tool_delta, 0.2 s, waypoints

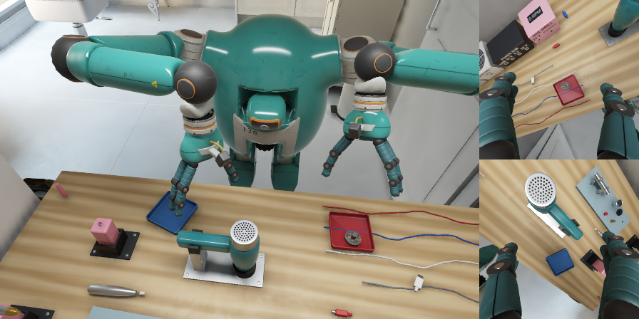R -78 522 389, 0 97 -25, -76 -16 -63, 126, tips 0 -76 146, 12 74 147, -12 74 147. L 246 515 413, -1 87 -49, -77 31 56, 126, tips 0 75 145, 12 -74 147, -12 -74 147. Base. Camera 770, -1 74 67, 100 2 0

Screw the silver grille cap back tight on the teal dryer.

R472508488494506484500i500500500m500500500 L500500500500500500500t500500500i500500500m500500500 B500500500
